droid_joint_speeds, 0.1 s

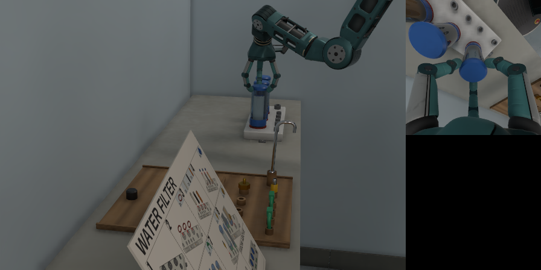R joints 11 19 96 -33 -90 -130, 497 -139 169, 0 0 -100, -37 93 0, 50, tips 0 -33 152, 29 16 152, -29 17 152. Torso joints 819. Base. Camera -17 1489 554, 38 -87 -31, -91 -41 1

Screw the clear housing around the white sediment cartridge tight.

[-0.07, 0.37, -0.63, -0.48, -0.92, 1.46, 0.76, 0.000, 0.000, 0.000, 0.000, 0.000, 0.000, 0.000, 0.000, 0.000, 0.000, 0.000, 0.000, 0.00]
